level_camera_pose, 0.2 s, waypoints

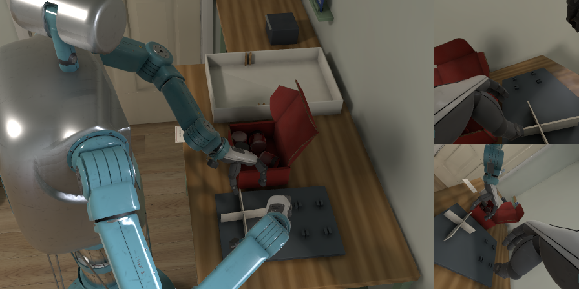R 174 1056 723, 32 93 20, 14 -25 96, 40, tips 15 19 124, 21 74 126, 4 74 125. L 104 1158 922, 19 93 -33, -93 6 -37, 66, tips 15 -7 125, 21 -87 126, 4 -87 126. Base. Camera 2049, 1 73 68, 100 -1 0
R543764431532593520514475596040t500500500i500500500m500500500 L526790480519593467407506463066t500500500i500500500m500500500 B500500500

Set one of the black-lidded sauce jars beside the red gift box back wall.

R543764431532593520514475596041t500499501 L530786486526593474419506441066t500501500
